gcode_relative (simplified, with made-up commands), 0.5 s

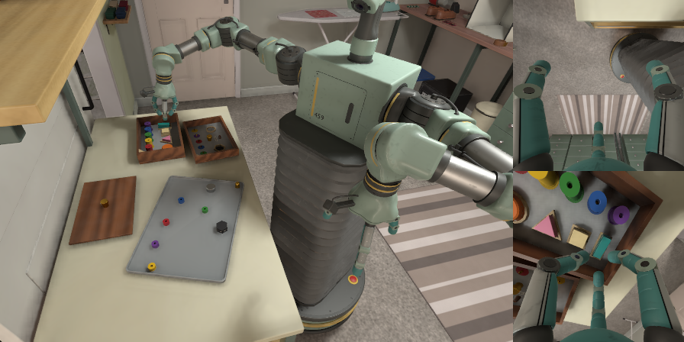R 289 -683 83, 11 -9 -99, -51 -86 2, 33, tips 0 -25 147, 21 12 147, -21 12 147. L 364 268 240, 0 0 -100, 0 -100 0, 142, tips 0 82 147, 71 -41 147, -71 -41 147. Base. Camera 802 389 764, -53 -53 -66, -72 69 3

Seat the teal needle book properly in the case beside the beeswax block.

T1 G91 G1 X3.1 Y-5.4 Z-15.2 A0.2 B-0.2 C1.0 S33.4
